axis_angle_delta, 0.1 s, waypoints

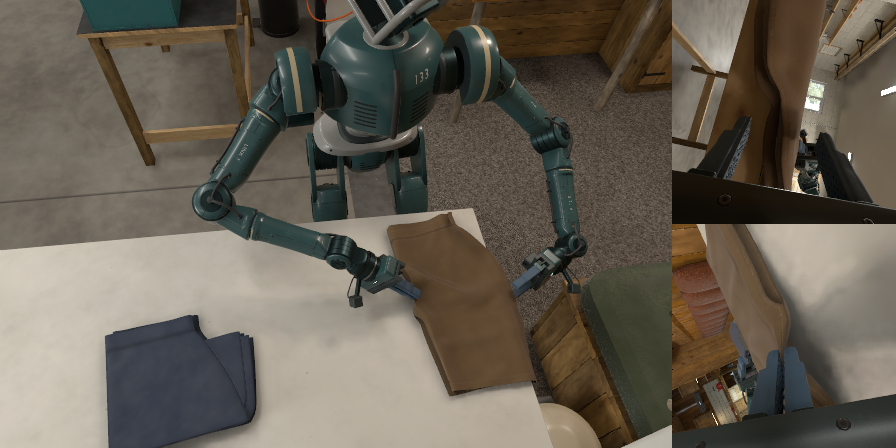R 471 -15 31, 38 76 -52, -24 -46 -85, 4. L 493 241 -8, 42 -91 -4, 1 -3 100, 62. Base. Camera 971 -303 1086, -57 11 -82, 20 98 0

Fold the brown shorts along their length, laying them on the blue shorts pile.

right position: 0.0 0.0 0.0; gripper: 0.0
left position: -0.4 -0.2 0.0; rotation: -0.91 -0.39 -0.12 0.2
base: 0.0 0.0 0.0
